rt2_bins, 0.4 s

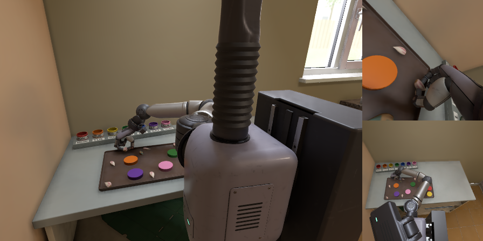R 297 -539 18, 0 0 -100, 100 -6 0, 8, tips 15 22 91, 15 49 92, 5 36 62, -8 34 55. Base. Camera 193 301 461, -17 -92 -35, -98 18 0

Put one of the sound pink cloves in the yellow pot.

0 139 102 173 128 128 92 243 128 130 127 129 126 127 128 128 126 128 128 127 128 128 128
